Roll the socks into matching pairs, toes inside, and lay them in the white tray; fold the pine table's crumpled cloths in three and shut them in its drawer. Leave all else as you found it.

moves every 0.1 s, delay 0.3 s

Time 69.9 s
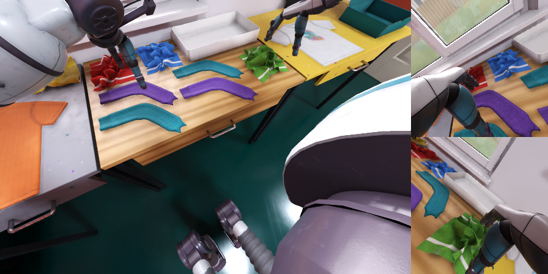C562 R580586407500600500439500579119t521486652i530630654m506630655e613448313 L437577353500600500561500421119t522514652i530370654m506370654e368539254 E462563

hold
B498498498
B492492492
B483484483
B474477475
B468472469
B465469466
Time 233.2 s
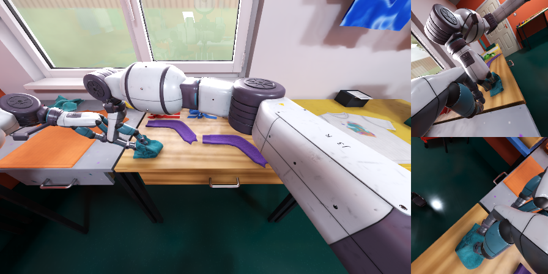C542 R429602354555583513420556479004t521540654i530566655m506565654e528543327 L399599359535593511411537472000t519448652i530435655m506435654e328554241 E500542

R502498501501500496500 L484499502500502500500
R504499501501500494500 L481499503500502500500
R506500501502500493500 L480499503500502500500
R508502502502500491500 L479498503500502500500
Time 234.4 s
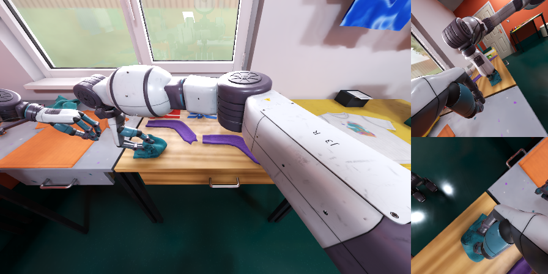C542 R436604355575564518438577484004t521540654i530566655m506565654e518539325 L378597361537593508409538481000t519448652i530435655m506435654e330557245 E500542

hold
hold
hold
hold
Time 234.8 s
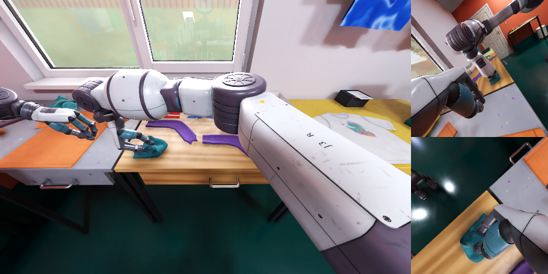C542 R436605355577562519440579485004t521540654i530566655m506565654e516539325 L376597361537593507409537482000t519448652i530435655m506435654e330557246 E500542

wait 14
R499496501t502522493i499487495e500494499
R497493502500500501500t501514495i499495497m500500499
R495491502499500502500t501500498i500510499m500512500
R495494500499500503500t500491499i500522501m500519500
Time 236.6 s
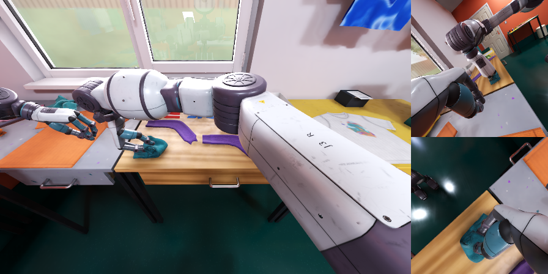C542 R436605355576562519440579485004t521540654i530566655m506565654e516540325 L376596362536593507409537482000t519448652i530435655m506435654e330557246 E500542

R496495500499500504500t500488500i500519500m500517500
R496496500499500505500t500489501i500513500m500512501
R496497500498500506500t500495500i500503499m500505500 L500500500
R496497499498500508500t500499500i500499500m500501500
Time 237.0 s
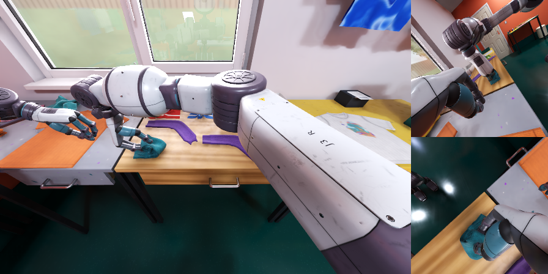C542 R434603356574564518438577484023t521536653i530581655m506579654e516538325 L376597362536593507409537482000t519448652i530435655m506435654e330557246 E500542

R496498499498500509500
R496498499498500510500i500499500
R495499499497500511500
R496499500496500512500
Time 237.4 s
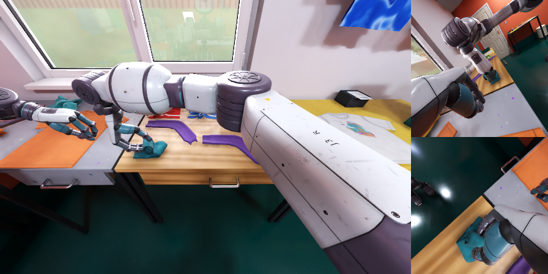C542 R432602356567572517430570482037t521529653i530587655m506587654e521539326 L376597362536593507409537482000t519448652i530435655m506435654e330557246 E500542

R496500499496500514500e525512504
R496501500496500516500e529512504
R497501499496500517500e530511504
R498501500495500517500e530512503
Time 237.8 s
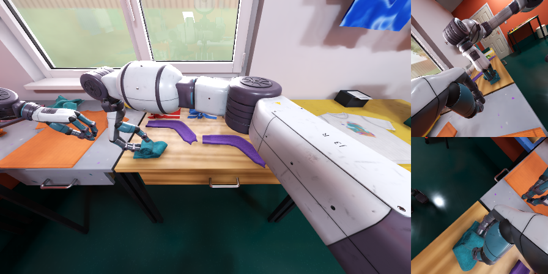C542 R429602355555583514420556479036t521529653i530586654m506586654e529544328 L376597362536593507409537482000t519448652i530435655m506435654e330557246 E500542

R499501500495501516500e530511502 Le499496500
R500501501496501516500
R500501500496500516500
R501503500496500516500e525524498
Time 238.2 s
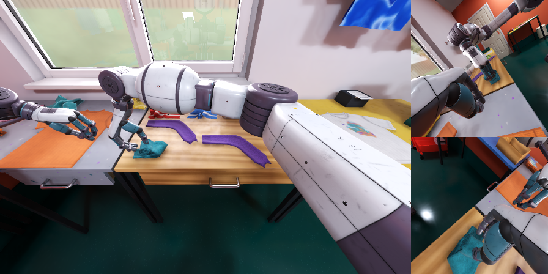C542 R426602354533594508409534477036t521529653i530586654m506586654e541548329 L376596362536593507409537482000t519448652i530435655m506435654e330557246 E500542

R501503501496500516500
R502502502496500514500
R502502500497500509500
hold
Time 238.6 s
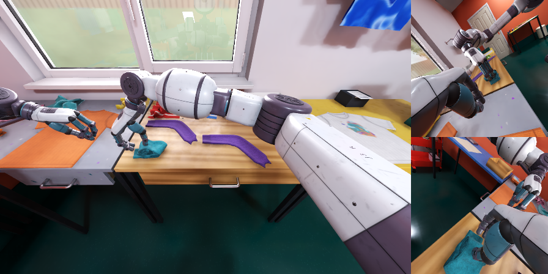C542 R425603354511599503404512476036t521529653i530586654m506586654e552557328 L376596362536593507409537482000t519448652i530435655m506435654e330556246 E500542

hold
hold
hold
hold
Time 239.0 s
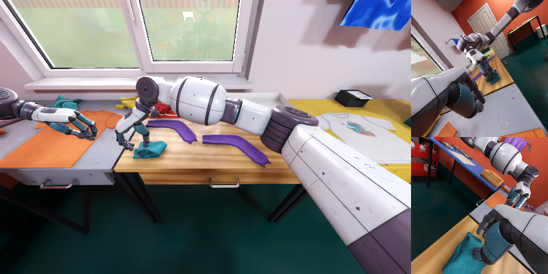C542 R425603354500600500403500476036t521529653i530586654m506586654e555562327 L376597362536593507409537482000t519448652i530435655m506435654e330556246 E500542

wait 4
R500492500499500502500
R501484501499501504500
R503478501499502506500
R507477500498503507500e517499499 Lt502498500
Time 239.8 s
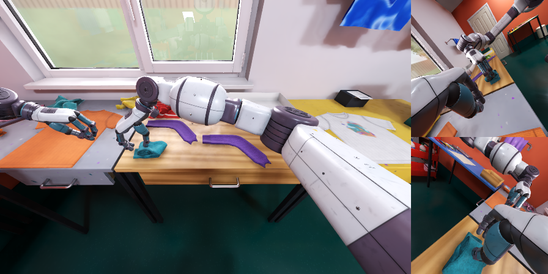C542 R425603354500600500403500476036t521529653i530586654m506586654e556562327 L376597362536593507409537482000t519448652i530435655m506435654e330556246 E500542

R517479500498504508500e528501497
R529483501498506508500
R541488501499508508500
R550490501499509507500e559510485
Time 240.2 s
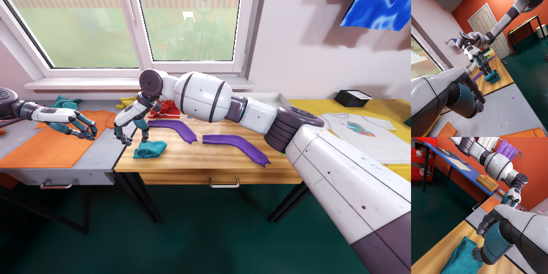C542 R427594354491600498403491479036t521529653i530586654m506586654e563562326 L376597362536593507409537482000t519448652i530435655m506435654e330556246 E500542

R553492501499509506500e560508482
R552495501499509505500e557507480
R548498501499508504500e551505479
R545499502499508504500
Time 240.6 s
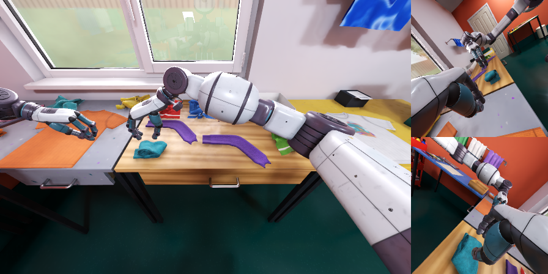C542 R444589354480598499402480491036t521529653i530586654m506586654e586565320 L376597362536593507409537482000t520448653i530435655m506435654e330556246 E500542

R543501502499507503500
R543501502500507502500
R543501502500507502500e539500476
R543500502500507502500e539499474
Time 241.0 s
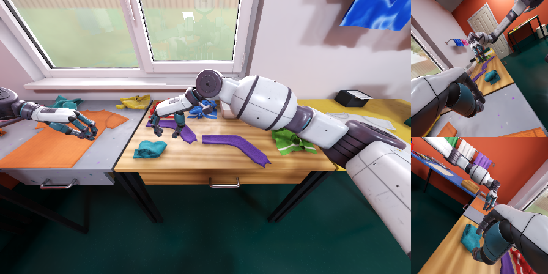C542 R464588355474596501404474503036t521529653i530586654m506586654e606568310 L376597362536593507409537482000t520448653i530435655m506435654e330556246 E500542

R543500502500506502500e537499473 Lt501499499
R543501502500506502500e535499472
R543502503500506502500
R543501504500507501500
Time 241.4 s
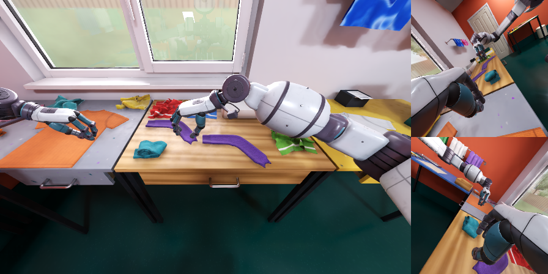C542 R482588355471595504405470512036t521529653i530586654m506586654e622568299 L376597362537593507409537482000t519448653i530435655m506435654e330556246 E500542

R543501503500507501500
R543501503500506501500e528495471
R543502504500506501500e526493471
R543501505500505501500e524493472
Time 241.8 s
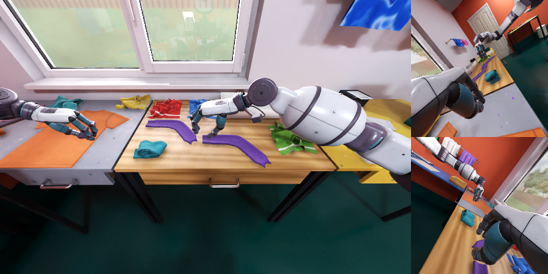C542 R500588357469595507408468521036t521529653i530586654m506586654e636568286 L376597362536593507409537482000t519449652i530435655m506435654e330556246 E500542

R540501504500505500500
R535502504500505500500
R527502503
R520501502500502500500
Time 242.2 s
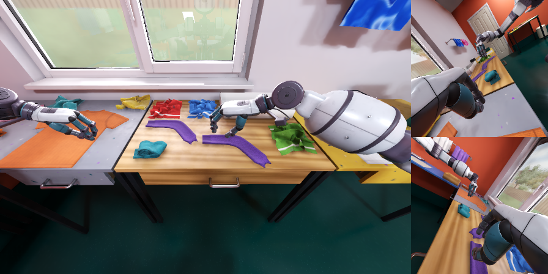C542 R516588358467594510410466528036t521529653i530586654m506586654e644566277 L376597362536593507409537482000t519449652i530435655m506435654e330556246 E500542

R510501501
hold
R500500500
hold
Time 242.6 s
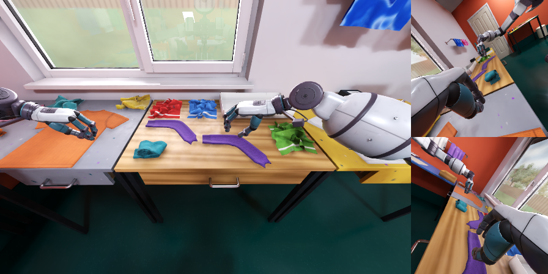C542 R528589359467594512412465533036t521529653i530586654m506586654e650564268 L376596361536593507409537482000t519449652i530435655m506435654e330556246 E500542

hold
hold
L503498499501498501500t501504501i500497501m500495501
L507497498502495502500t501525504i501477504m500475504
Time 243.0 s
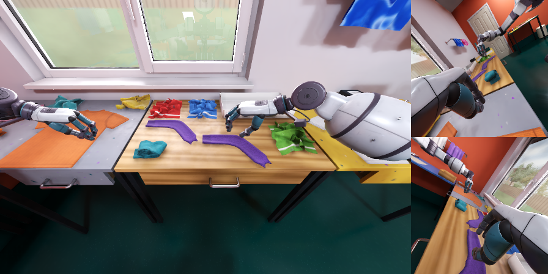C542 R529589359468594512412466533036t521529653i530586654m506586654e650564268 L376596361536593507409537482000t519449652i530435655m506435654e330556246 E500542

R500500500 L512495495503492503500t500547503i501454503m500460503
L516494494503490503500t501550499i499453499m500459500
L518492494504487504500t501534497i499471497
L520493494504486505500i499485496m500482497
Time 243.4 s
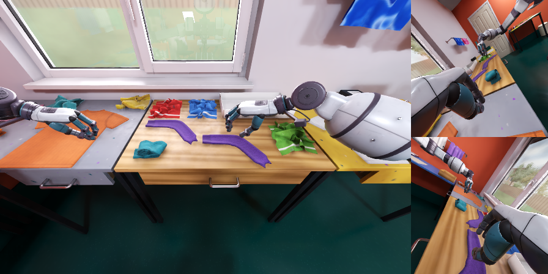C542 R529589359468594512412466533036t521529653i530586654m506586654e650564268 L377596361535593509409536479007t520455654i531429656m506427656e329555244 E500542

L521493493505486505500t500505499m500490498
L521493493505486505500
L520494493505486506500
L521495494504486506500
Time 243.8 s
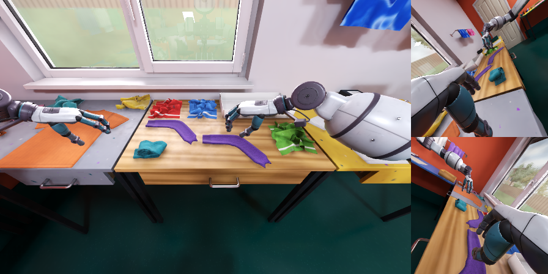C542 R529589360468594512412466533036t521529653i530586654m506586654e650564268 L385593359525595520412531463102t521504653i530382655m506383655e325546231 E500542

L521495495504486506500
L521495495504487506500
L521496496504487507500
L520497497503487507500
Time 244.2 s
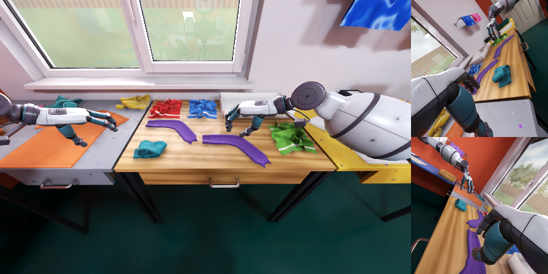C542 R529589360468594512412466533036t521529653i530586654m506586654e650564269 L393591357511595529419526447106t521505653i530379654m506380655e324539224 E500542

L520497497503487507500
L519498498503486508500
L519499499503486508500
L519500500503486508500
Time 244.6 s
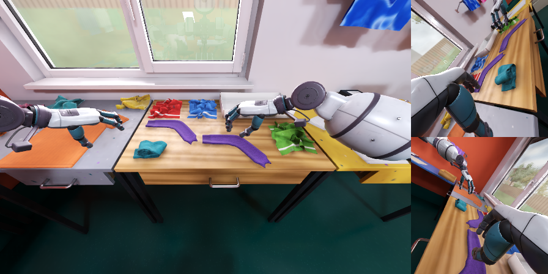C542 R529589360468594512412466533036t521529653i530586654m506586654e650564269 L400590355495594534428521434106t521505653i530379654m506379655e324539224 E500542

L520501501502486509500
L520501502501486510500e510526540
L521501502501485510500
L521502502501484511500
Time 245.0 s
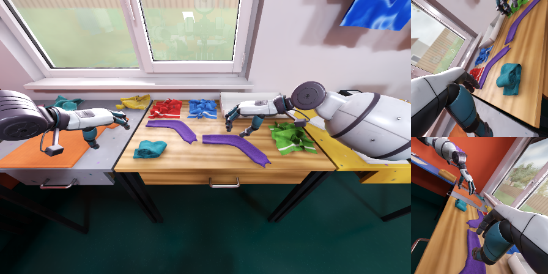C542 R529589360468594512412466533036t521529653i530586654m506586654e650564269 L407589354478591535441516421106t521505653i530379654m506379655e326547233 E500542

L522503502500484512500
L522503502499484512500
L522504503498484512500
L521505503498484512500
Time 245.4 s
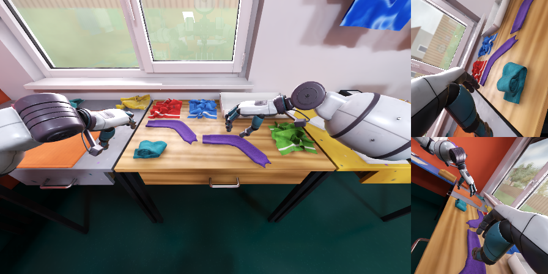C542 R529589360468594512412466533036t521529653i530586654m506586654e650564269 L415589355458586530458511410106t521505653i530379654m506379655e333560253 E500542

L520505503497484513500
L520505502496486512500e540510552
L518505502497490509500e527486541
L512503502498494506500e512462530
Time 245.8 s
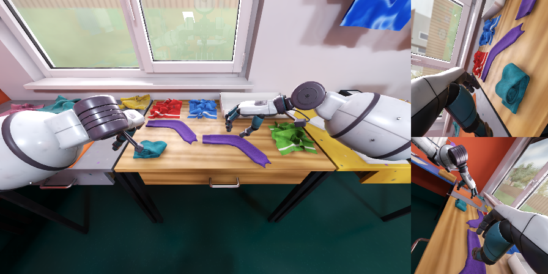C542 R529589360468594512412466533036t521529653i530586654m506586654e650564268 L423590355440578517478505402106t521505653i530379654m506379655e349571277 E500542

L506502501498495504500e504449523
L505502500497496503500e506449520
L505502501498496503500e509451519
L506503501498495503500e513450520
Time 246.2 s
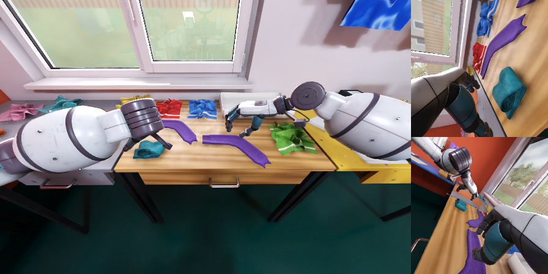C542 R529589360468594512412466533036t521529653i530586654m506586654e650564268 L428592356430571506491500400106t521505653i530379654m506379654e356559291 E500542

L507504502497494505500e521446524
L509504503496492506500e529444527
L509506502496492507500e535451527
L509507502496493507500e536460524
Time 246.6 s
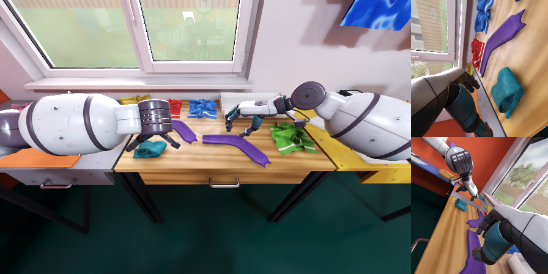C542 R529589359468594512412466533036t521529653i530586654m506586654e650564268 L430593355425566499498497400106t521505653i530379654m506379655e362538299 E500542

L507508502496495506500e531472519
L504509502497496505500e527480515
L502519501497497505500e526484514
Re500497500 L502527502498498504500e527486514
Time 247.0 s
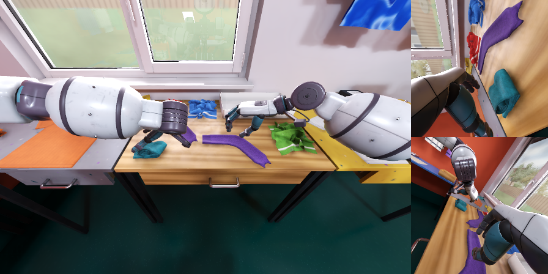C542 R529589360468594512412466533036t521529653i530586654m506586654e650565269 L433595356419557488510493401106t521505653i530379654m506379655e377521309 E500542

L501530501498499503500e521497512
L500526500499500502500e512506508
L500514501
L500505500
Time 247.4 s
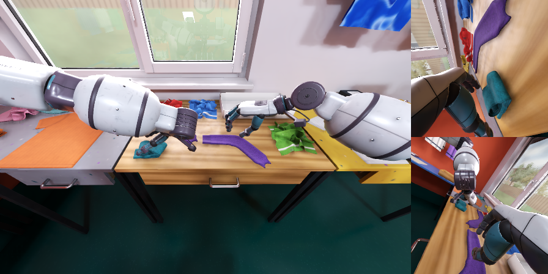C542 R529589360468594512412466533036t521529653i530586654m506586654e650564269 L434603356416551482514490402106t521505653i530379654m506379654e387516315 E500542

hold
hold
L501500500500501500500t500498500i500503500m500501500
L501500499500502500500t500495500i501506500m500504500
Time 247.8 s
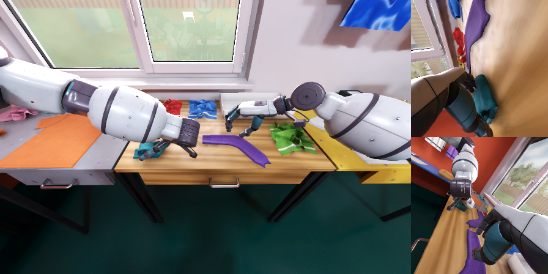C542 R529590360468594512412466533036t521529653i530586654m506586654e650564269 L434609357415549482515490402106t521505653i529379654m506379654e389518316 E500542

L502500499500502500500t500492500i501509500m500508500
L502499500501502500500t500490500i500510500m500510500
Lt500489500i500511500m500511500
L500500500500501500500t500489500i500511500m500511500
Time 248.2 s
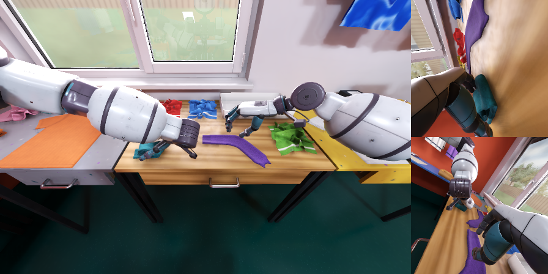C542 R529589360468594512412466533036t521529653i530586654m506586654e650564268 L434609356415549484513490401101t521503653i529382654m506381654e389518316 E500542

L500500500t500489500i500511500m500511500
Lt500489500i500506500m500511500
Lt500491500i500505500m500505500
Lt500498500i500505500m500505500
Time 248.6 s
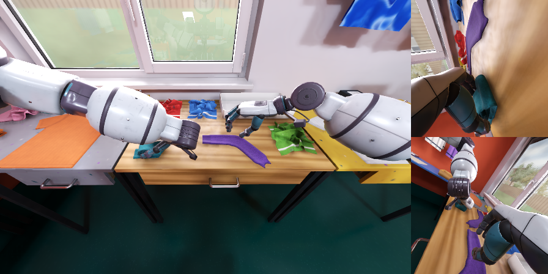C542 R529589360468594512412466533036t521529653i530586654m506586654e650564268 L434609356414550486511491401072t521489653i530397654m506396655e389518316 E500542

Lt500498500
Lt501495499i500504500m500503499
Lt502479496i500512498m500507498
Lt503468493i500520496m500512497
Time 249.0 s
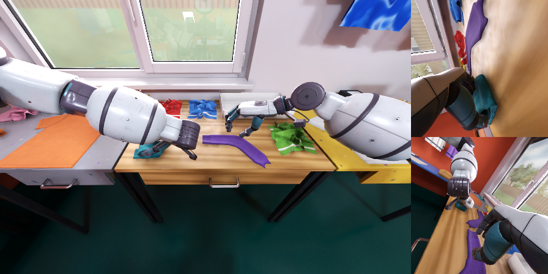C542 R529589360468594512412466533036t521529653i530586654m506586654e650564268 L435609356414550486511491401056t521480653i530404654m506404655e389518316 E500542

Lt502477495i500515497m500510498
Lt500493499i500506500m500506500
Lt499505502i500500501m500503501
Lt499507503i500498501
